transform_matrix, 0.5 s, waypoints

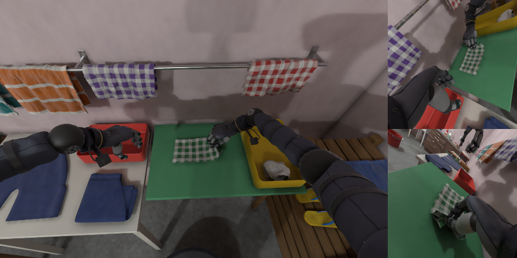R 590 -101 854, 0 20 -98, -5 98 20, 0, tips 16 46 121, 21 60 125, 4 57 124, -13 53 121, -27 55 110. L 469 219 1003, 7 -5 -100, -79 60 -9, 43, tips 15 -18 124, 21 -76 125, 3 -76 126, -12 -77 121, -27 -78 110. Base. Head 0 50. Camera 127 0 1529, 64 0 -77, 0 -100 0
right matrix: -0.999 -0.050 0.000 0.590 -0.049 0.979 0.198 -0.101 -0.010 0.198 -0.980 0.854; gripper: 0.000; thumb: 0.016 0.046 0.121; index: 0.021 0.060 0.125; middle: 0.004 0.057 0.124; ring: -0.013 0.053 0.121; little: -0.027 0.055 0.110
left matrix: -0.606 -0.793 0.071 0.469 -0.796 0.603 -0.053 0.219 -0.001 -0.089 -0.996 1.003; gripper: 0.043; thumb: 0.015 -0.018 0.124; index: 0.021 -0.076 0.125; middle: 0.003 -0.076 0.126; ring: -0.012 -0.077 0.121; little: -0.027 -0.078 0.110
base: 0.000 0.000 0.000
head: 0.000 0.874

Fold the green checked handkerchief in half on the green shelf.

right matrix: -0.998 -0.055 0.035 0.589 -0.052 0.996 0.074 -0.071 -0.039 0.072 -0.997 0.878; thumb: 0.017 0.057 0.116; index: 0.020 0.047 0.121; middle: 0.004 0.052 0.122; ring: -0.013 0.054 0.121
left matrix: -0.605 -0.793 0.071 0.469 -0.796 0.603 -0.053 0.220 -0.001 -0.089 -0.996 1.003; gripper: 0.044; middle: 0.004 -0.076 0.125; ring: -0.012 -0.076 0.121
head: 0.002 0.874
